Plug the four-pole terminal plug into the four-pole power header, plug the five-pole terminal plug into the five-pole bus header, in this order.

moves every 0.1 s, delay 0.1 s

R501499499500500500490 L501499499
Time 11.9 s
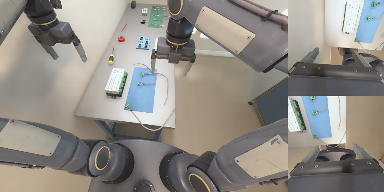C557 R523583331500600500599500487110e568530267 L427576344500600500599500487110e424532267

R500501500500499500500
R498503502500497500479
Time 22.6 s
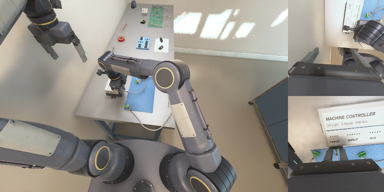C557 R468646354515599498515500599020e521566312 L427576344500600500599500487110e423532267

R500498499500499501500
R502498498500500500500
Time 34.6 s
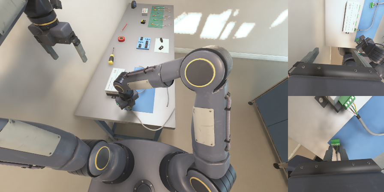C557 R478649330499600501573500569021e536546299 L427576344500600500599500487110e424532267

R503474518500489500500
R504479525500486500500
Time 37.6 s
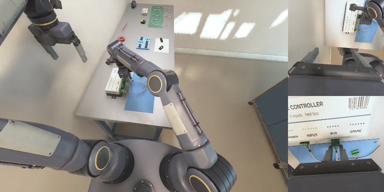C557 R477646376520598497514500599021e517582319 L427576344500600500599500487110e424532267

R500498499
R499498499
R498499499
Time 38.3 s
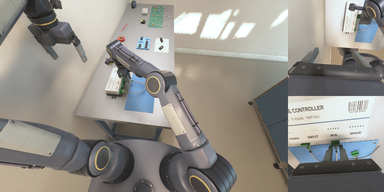C557 R476646376520598497514500599021e515584318 L427576344500600500599500487110e424532267

hold
hold
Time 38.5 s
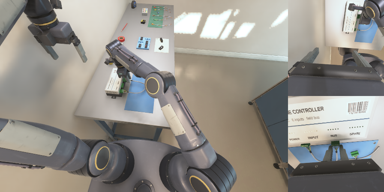C557 R475646376521598497514500599021e514585318 L427576344500600500599500487110e424532267

hold
R496499499501499501500
R494499499
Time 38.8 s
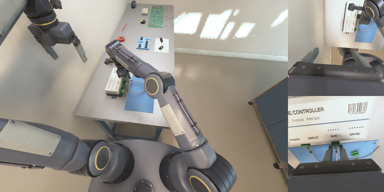C557 R475646376521598497514500599021e514585318 L427576344500600500599500487110e424532267

R492499499501500502500
R490499499500500503500
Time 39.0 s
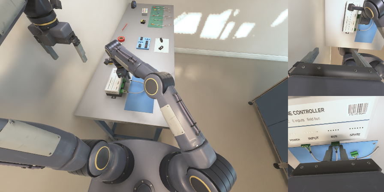C557 R475646376521598497513500599021e513585318 L427576344500600500599500487110e424532267

R488499500
R487499500501499504500 L500499499
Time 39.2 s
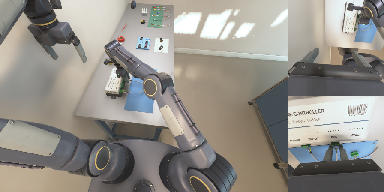C557 R474646376521598497514501599021e511588318 L427576344500600500599500487110e423532267

R485499499
R486498499501500504500 L500500499
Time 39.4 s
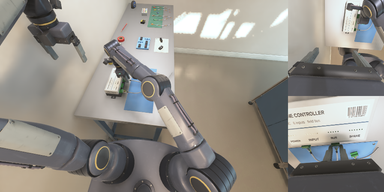C557 R473646377521598497513500599021e510588318 L427576344500600500599500487110e423532267

R486498499
hold
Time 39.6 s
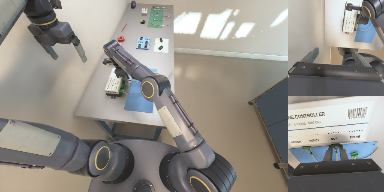C557 R473646377521598497514500599021e509589318 L427576344500600500599500487110e423532267

hold
R490498499501499504500 L498500499
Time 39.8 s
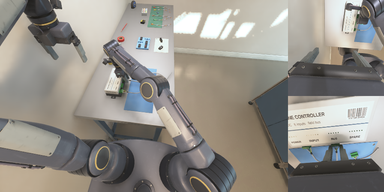C557 R473646377521598497514500599021e509589318 L427576344500600500599500487110e423532267

R496499499501499503500
R500499499
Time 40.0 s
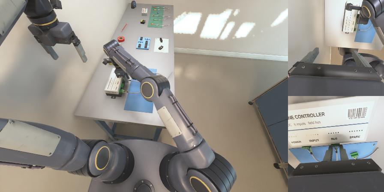C557 R473646377521598497514500599021e511588318 L427576344500600500599500487110e423532267

R502499498500500501500
R502498498 L501499499
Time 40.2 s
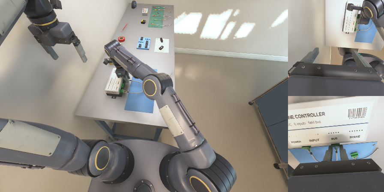C557 R474646376520598497514500599021e513586318 L427577344500600500599500487110e424532267

R503498498
hold
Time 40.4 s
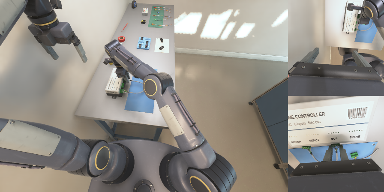C557 R474646376520598497514500599021e513585318 L427577344500600500599500486110e424532267

hold
hold
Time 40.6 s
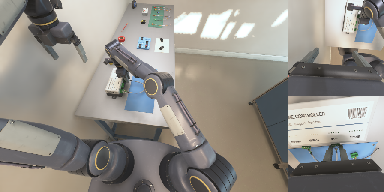C557 R474646376520598497514500599021e514585318 L428577344500600500599500486110e424532267

hold
R502498499500500499512
hold
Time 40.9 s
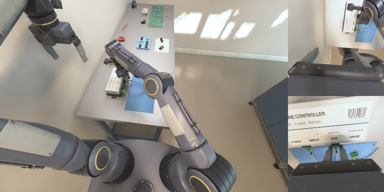C557 R474646376520598497514500599021e513585318 L428576344500600500599500486110e424532266

hold
hold
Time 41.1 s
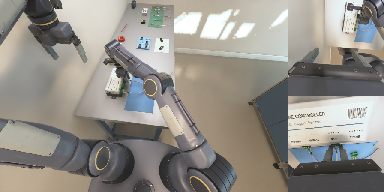C557 R474646376520598497514500599032e513586318 L427576344500600500599500486110e424532267

hold
R502496498500500501500 L500499499
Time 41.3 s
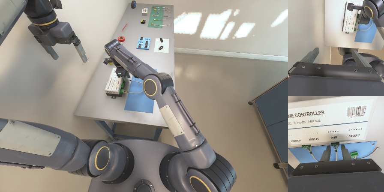C557 R474646376520598497514500599033e513586318 L427576344500600500599500487110e424532267

R504489498501500503500
R507479498501500505500
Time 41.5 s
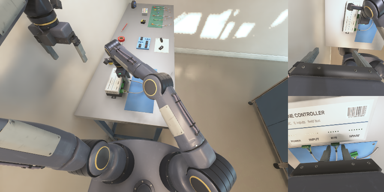C557 R475645376520598497514500599033e515583318 L427576344500600500599500487110e424532267

R510471497501500506500
R513463497501500508500
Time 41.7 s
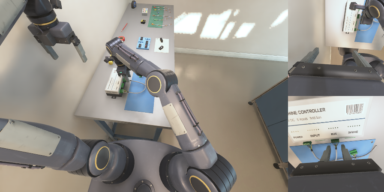C557 R476640376516599498514500599033e519577318 L427576344500600500599500487110e424532267

R515458497501500509500e533470497
R515459497501500509500
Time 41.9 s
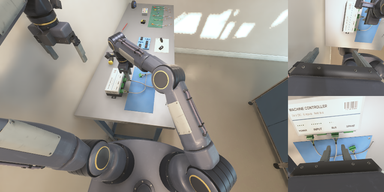C557 R480630376508600499514500599033e526570317 L427576344500600500599500487110e424532267

R514466497501500507500
R510475497501500505500
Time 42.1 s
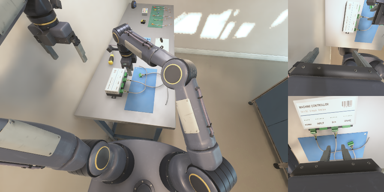C557 R482623375503600500514499599033e532565316 L427576344500600500599500487110e424532267

R506484497500500504500
R503493498
